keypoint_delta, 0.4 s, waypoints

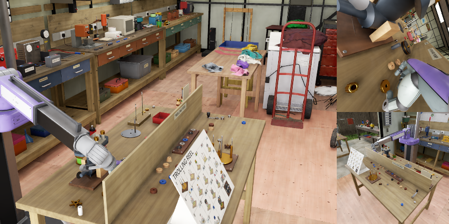R -206 870 1386, 34 94 -6, 17 0 99, 24, tips 16 18 106, 16 78 105, 6 36 86, -8 31 78, -18 32 70. Base. Camera 907, 0 36 93, 100 0 0

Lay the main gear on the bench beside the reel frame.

R514540493508501507495501518t500500500i500500500m500500500r500500499l501500500 B500500500
